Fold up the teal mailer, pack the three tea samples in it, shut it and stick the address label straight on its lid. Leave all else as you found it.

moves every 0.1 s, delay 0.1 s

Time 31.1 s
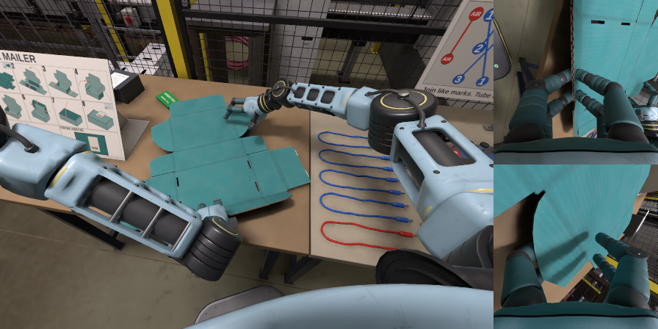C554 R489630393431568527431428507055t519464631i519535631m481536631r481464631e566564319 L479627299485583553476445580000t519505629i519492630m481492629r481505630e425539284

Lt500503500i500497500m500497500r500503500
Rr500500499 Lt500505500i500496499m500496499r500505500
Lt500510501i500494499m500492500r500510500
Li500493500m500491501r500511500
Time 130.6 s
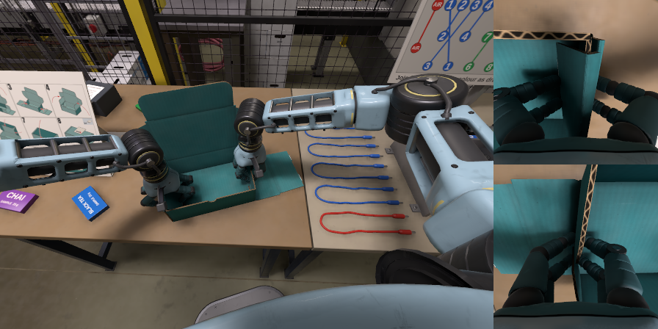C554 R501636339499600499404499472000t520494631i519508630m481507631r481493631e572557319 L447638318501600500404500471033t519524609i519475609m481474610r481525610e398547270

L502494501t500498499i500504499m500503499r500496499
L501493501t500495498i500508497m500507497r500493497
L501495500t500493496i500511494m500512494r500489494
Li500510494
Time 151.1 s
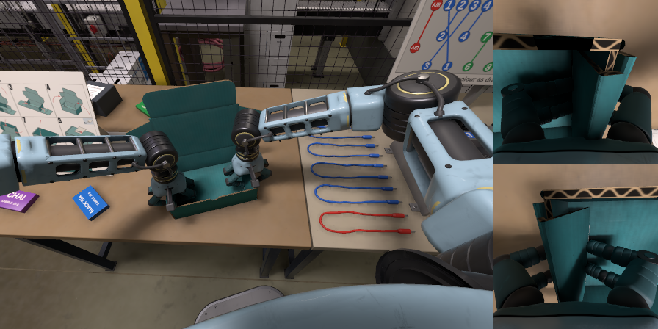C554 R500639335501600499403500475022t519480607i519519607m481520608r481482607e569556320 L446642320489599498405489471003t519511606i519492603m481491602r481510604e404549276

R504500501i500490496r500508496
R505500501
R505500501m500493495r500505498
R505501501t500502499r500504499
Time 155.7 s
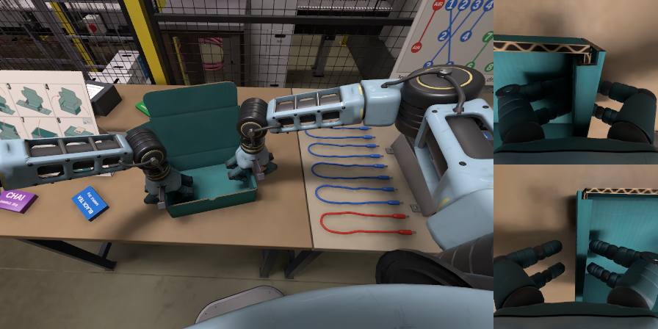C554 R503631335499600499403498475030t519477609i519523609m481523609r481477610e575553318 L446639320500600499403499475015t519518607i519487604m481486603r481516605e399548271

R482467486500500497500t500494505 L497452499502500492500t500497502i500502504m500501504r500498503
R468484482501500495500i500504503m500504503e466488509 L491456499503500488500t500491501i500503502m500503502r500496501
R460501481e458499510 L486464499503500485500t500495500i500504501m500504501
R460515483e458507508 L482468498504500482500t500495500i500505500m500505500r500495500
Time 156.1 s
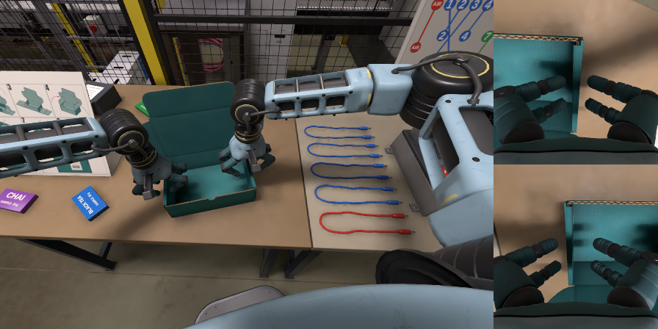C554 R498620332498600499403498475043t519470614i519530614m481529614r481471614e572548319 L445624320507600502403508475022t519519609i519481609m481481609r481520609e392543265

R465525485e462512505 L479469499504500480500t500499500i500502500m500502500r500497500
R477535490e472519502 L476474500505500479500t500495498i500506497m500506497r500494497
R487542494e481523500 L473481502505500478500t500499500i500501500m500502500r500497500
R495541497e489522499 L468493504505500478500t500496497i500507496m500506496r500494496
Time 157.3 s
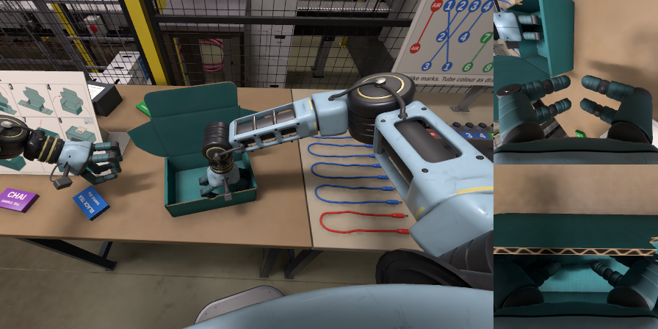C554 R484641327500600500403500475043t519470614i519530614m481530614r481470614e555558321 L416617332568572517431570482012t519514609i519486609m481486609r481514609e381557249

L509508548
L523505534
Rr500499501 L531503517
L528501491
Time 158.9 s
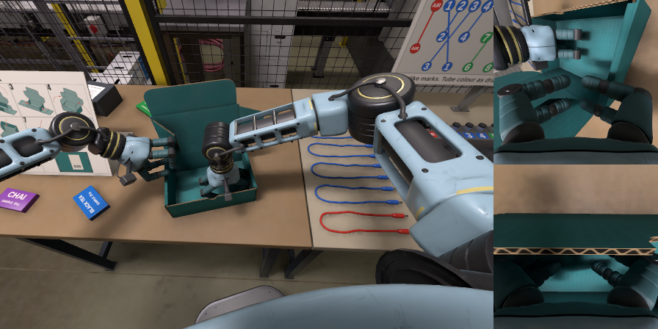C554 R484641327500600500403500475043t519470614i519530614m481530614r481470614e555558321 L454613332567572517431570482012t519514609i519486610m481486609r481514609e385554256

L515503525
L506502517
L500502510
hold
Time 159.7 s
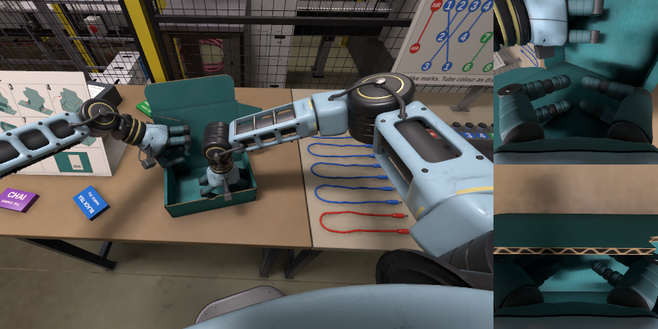C554 R484641327500600500403500475043t519470614i519530614m481530614r481470614e555558321 L460614342567572517431570482012t519514609i519486610m481486609r481514609e392555265

L487496470
Rt500497502i500504502 L477495459
L467495456
Ri500504502m500504502 L458495460
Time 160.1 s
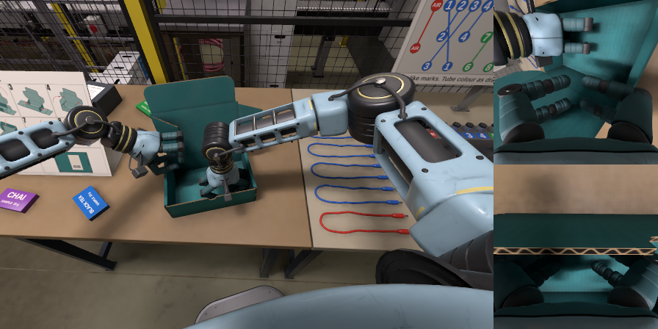C554 R484641327500600500403500475043t519470614i519530614m481530614r481470614e555558321 L456613333567572518430569482012t519514609i519486610m481486609r481514609e386554257

L456494466
Rr500496502 L468496478
L484498489
hold
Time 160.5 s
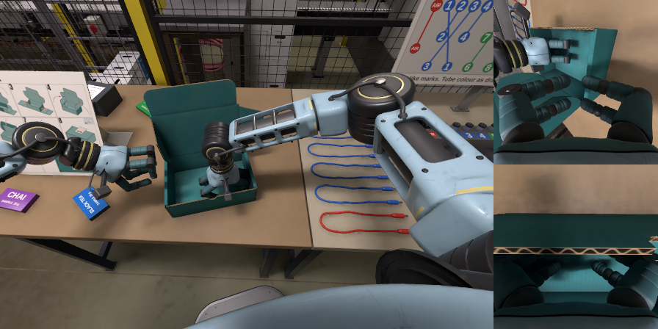C554 R484641327500600500403500475043t519470614i519530614m481530614r481470614e555558321 L442611322567572518431570482012t519514609i519486610m481486609r481514609e378553242

Rt500497502
hold
hold
hold
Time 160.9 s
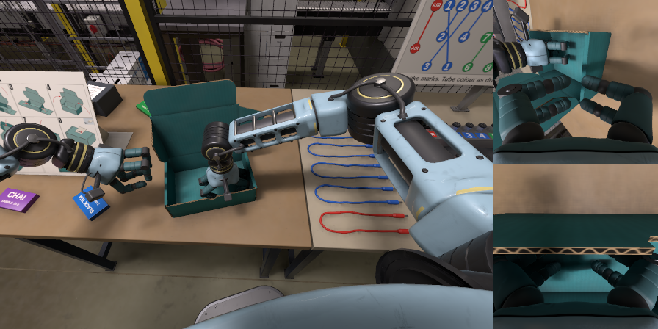C554 R484641327500600500403500475044t519470614i519530614m481530614r481470614e555558321 L441611321567572518431570482012t519514609i519486610m481486609r481514609e378553241

hold
Ri500505502 L501500501
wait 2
Rt500496502
Rr500496502
hold
R502500500t500492504i500509504m500509504r500492504 L504498497499500504500t500511501i500489500m500489501r500511501
R502487501500501500500t500491505i500510505r500491505 L509496493497501510500t500516505i500484505m500484505r500516505
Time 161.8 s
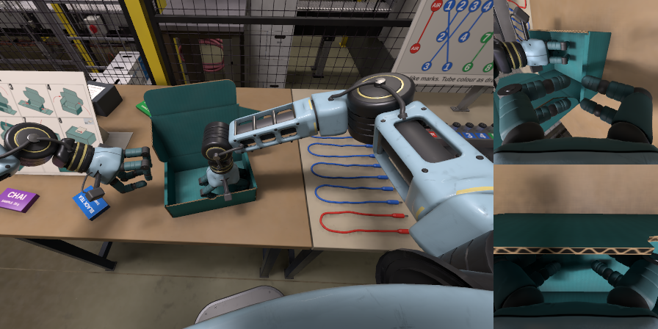C554 R484641327500600500403500475044t519470614i519530614m481530614r481470614e555558321 L441611321567572517431570482012t519514609i519486610m481486609r481514609e378553242

R503472502500502500500t500509495i500492495m500492495r500508495 L515494489496501517500e505479511
R505459502t500511492i500489492m500490492r500511492 L519492487495501520500
R510451501500501501500m500489492 L521494489495501521500
R514448502499500502500t500507497i500492496m500492496r500508496 L523498494495501521500
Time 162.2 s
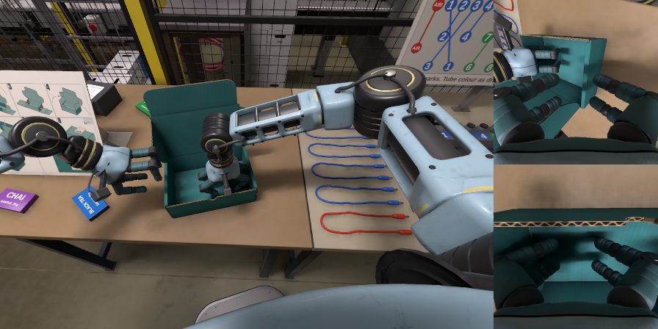C554 R485633327500600500403500477038t519474613i519528613m481528613r481472613e558554321 L445610317555582513420557480042t519530614i519472614m481471614r481529614e379547243

R523452506498500506500t500509498i500491498m500490498r500509498 L526503502495501521500i500499500
R535462511496500513500t500506499i500494499m500494499r500506499 L530507507495501521500
R544472514495500518500t500505500i500494500m500495500r500505500 L533511510496500522500
R550477516495500521500t500501500i500499500m500499500r500501500 L534515510496500522500
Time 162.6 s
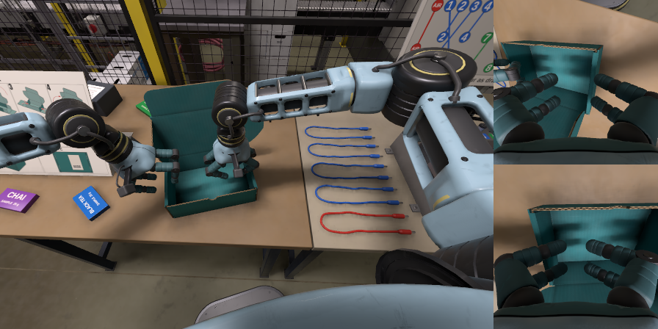C554 R491617329493600498403493477020t519483609i519519609m481518609r481481609e570548320 L452611317533594507409534478044t519530614i519470614m481470614r481530614e387540256

R549484518495500522500t500506496i500490494m500490494r500510494 L532523510496500521500
R544493522495500522500t500502500i500497500m500497500r500503500 L528535510496500519500
R539502526494500522500t500505497i500492495m500493495r500508495 L521547508497500515500e551514537
R536507529494500522500t500499502i500501502m500501502r500499502 L513555506499500509500
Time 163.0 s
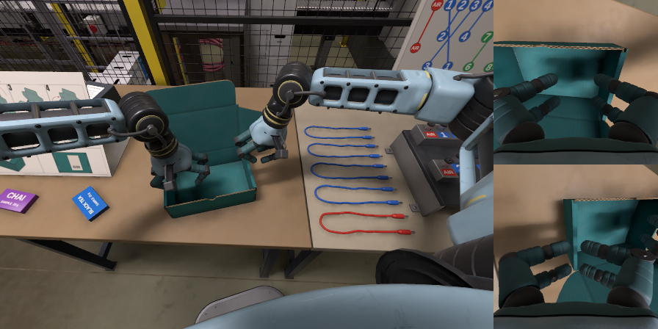C554 R506611335467594492409466478009t519487607i519512607m481512606r481488607e594551309 L462619321508600501403508476044t519530614i519470614m481470614r481530614e402538273

R535510529495500522500i500502502m500502502r500498502 L507553502
R535511529495500521500 L502543499
R530512532496500519500m500502502 L500532498
R521513538497500515500 L499524498
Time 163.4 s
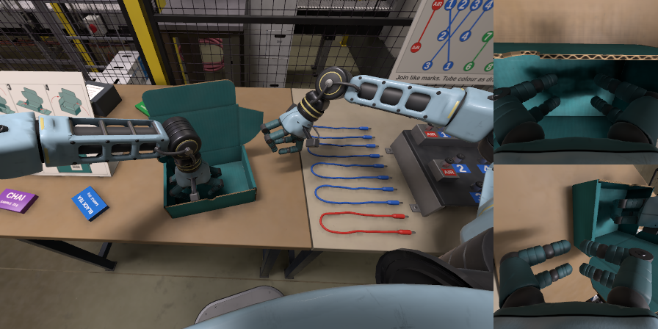C554 R518613346444581485421442481010t519486609i519513608m481513608r481487608e603555301 L466636322500600499403499476044t519530614i519470614m481470614r481530614e413545280

R509514546499501510500 L499517499
R498514553 L499509499
R485512553
R474510547 Lr500501501
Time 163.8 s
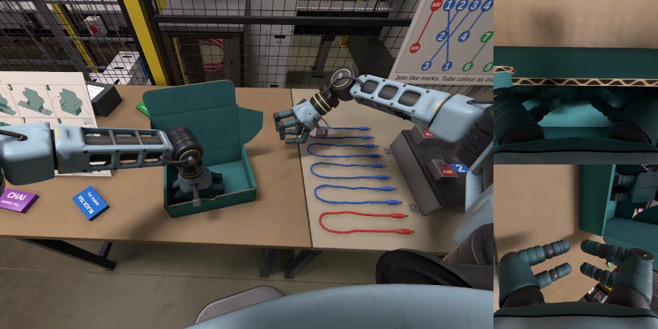C554 R523618362432571483431430484011t519486609i519514609m481514609r481486609e597561307 L466641323500600500403500476043t519530614i519470614m481470614r481530614e413548282

R466506531 Lt500501501i500499501m500499501
R462503512e469501515
R471502490e496496503
R488500469
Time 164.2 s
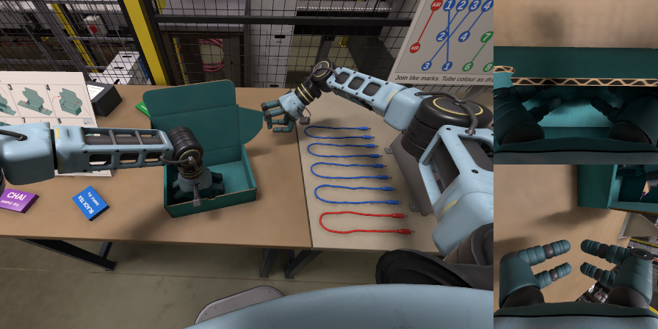C554 R514621374432571483431430484011t519486609i519514609m481514609r481486609e581564315 L466641323500600500403500476043t519530614i519470614m481470614r481530614e414548281

R502499454
R505498446 Lm500498501r500502501
R497495444 Lt500502501i500498501
R484492446 Lm500498502r500502502
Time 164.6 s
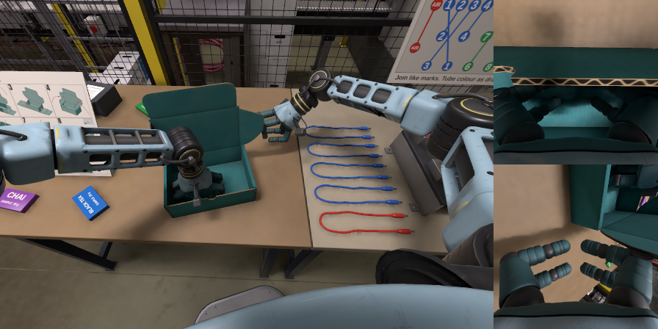C554 R512621361432572485430431484011t519486609i519514609m481514609r481486609e592561310 L466641323500600500403500476043t519530614i519470614m481470614r481530614e414548282

R472487453
R461481462i500501500 Lt500502502i500498502
R455481473
R451484485 Lm500497502
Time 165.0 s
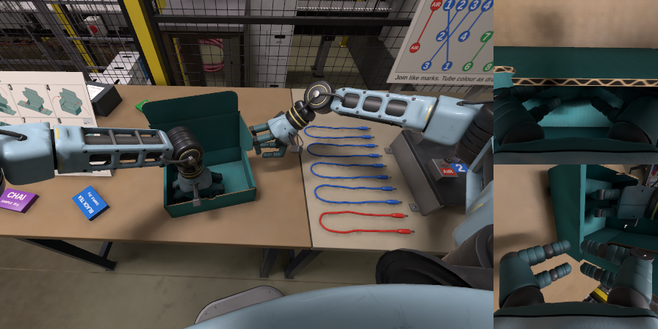C554 R504617345432572484430431484011t519486609i519513609m481514609r481486609e598558306 L466641323500600500403500476044t519530614i519470614m481470614r481530614e413548282

R451491497
R453497508 Li500497502
R460500514 Lr500502502
R470502516m500501500
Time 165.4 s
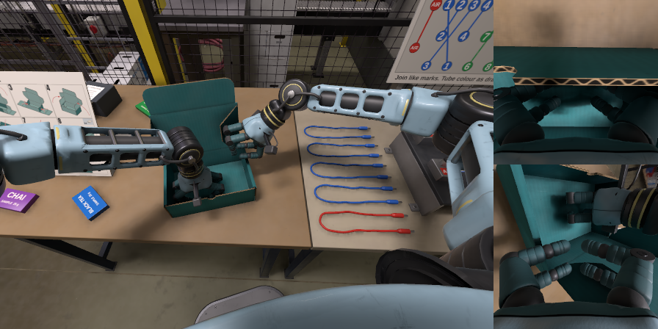C554 R488613342432572484430430484012t519486609i519514609m481514609r481486609e589558313 L466641323500600500403500476043t519530614i519470614m481471614r481530614e414548282

R481502514 Lm500496502
R491502510 Li500497502r500503502
R498502507m500501501 Lt500503502
hold
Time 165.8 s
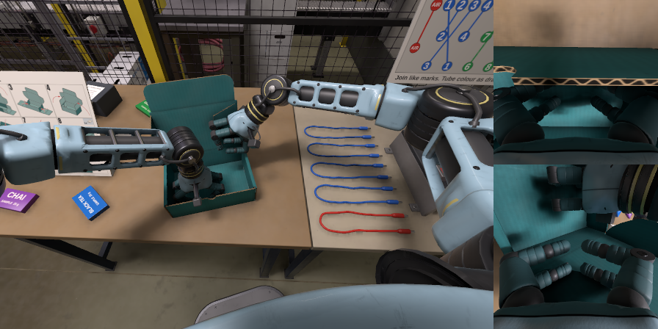C554 R480614347432572483430430484012t519486609i519514609m481514609r481486609e581559316 L466641323500600500403500476043t519530614i519470614m481470614r481530614e414548282

R500501502
Rr500499501 Li500496502
R506499495
R519498484
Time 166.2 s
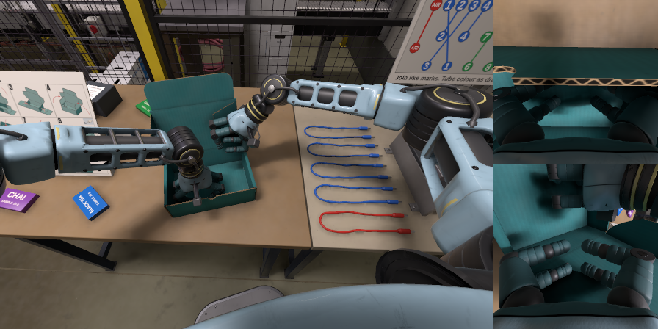C554 R480614348432572484430430484012t519486609i519514609m481514609r481487608e580559316 L466641323500600500403500476044t519530614i519470614m481470614r481530614e414548282

R533496476 Lm500495502r500504502
R546495475
R553494480m500499499 Lt500504502
R557495487
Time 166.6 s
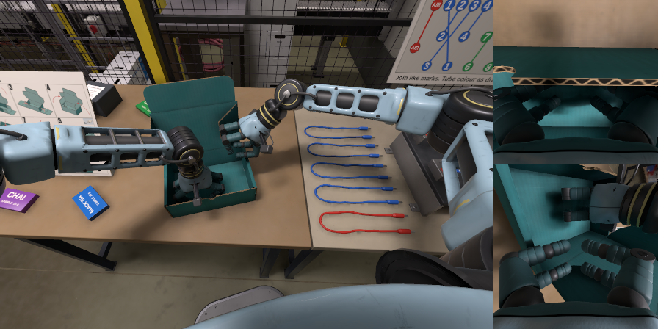C554 R490613341432572485430430484012t519486609i519514609m481515610r481486609e591558311 L466641323500600500403500476044t519530614i519470614m481470614r481530614e414548282

R548496493
R529498496
R512499498
Li500495502
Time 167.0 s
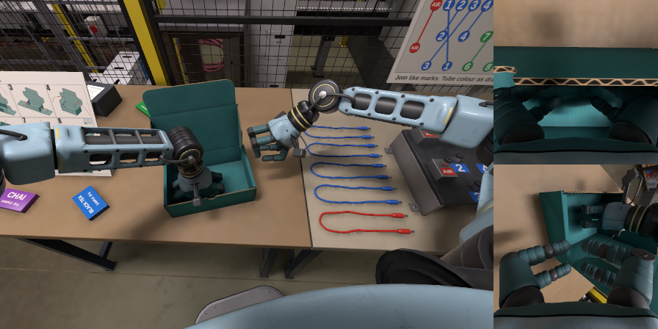C554 R506611338432572485430430484012t519486609i519514609m481514609r481486609e603556302 L466641323500600500403500476044t519530614i519470614m481470614r481530614e413548282

Lm500495502
Lr500505502
hold
R504498497501500497500 L498500498t500508504i500490504m500491504r500509504
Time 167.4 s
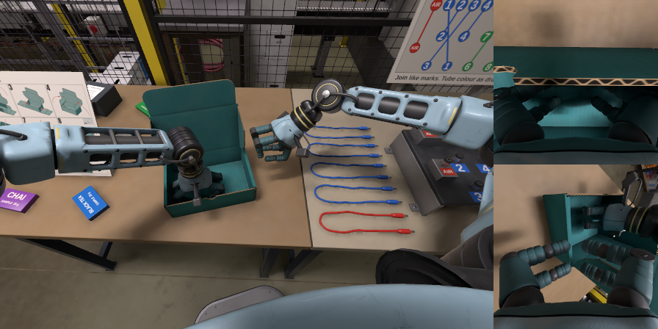C554 R507611338432572484430430484012t519486609i519514609m481514609r481486609e603556302 L466641323500600500403500476044t519530614i519470614m481470614r481530614e414548282

R513495491502499491500 L498486499t500509505i500490505m500490505
R522491485503499485500 L498471498t500509504i500490504m500490504r500509504
R528487480505499481500 L499458497t500502501i500496501m500496501r500503501
R530487478506499478500 L497451493t500497498i500502499m500502499r500499499
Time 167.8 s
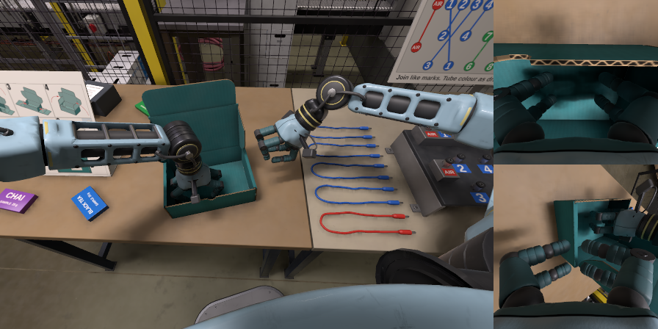C554 R513609334441579485423439482012t519486609i519514609m481514609r481486609e606554298 L466635322500600500403500476059t519538619i519463619m481463619r481537619e413546280

R528489480506499477500 L495448488500499500500i500503498m500503498r500497498
R524492483505499476500 L488450481t500497498i500503498m500503498
R521495487505500476500e495489506 L480454471e485483486
R519497489505500475500 L472461464e468475469
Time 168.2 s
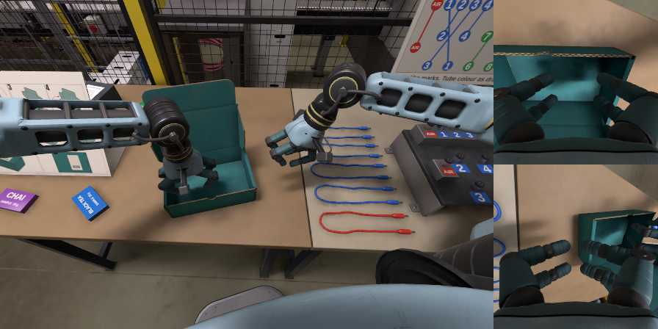C554 R522606328464593491410463477012t519486609i519514609m481514609r481486609e609550295 L463618318500600501403500475052t519534617i519466617m481466617r481534617e407536276

R517498490505500476500 L465468461
R514498492505500477500 L462477464
R511499493505500480500 L463485471
R507499496504500486500 L471491480
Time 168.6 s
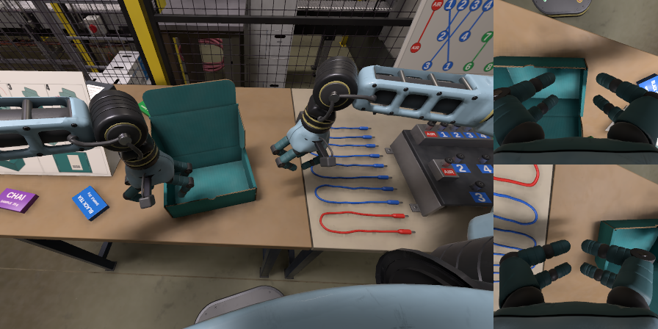C554 R529605326490599497403490476012t519486609i519514609m481514609r481486609e606547299 L452607306500600501403501475051t519533617i519466617m481466617r481534617e395529264

R504500497502500492500 L483496489
hold
hold
hold
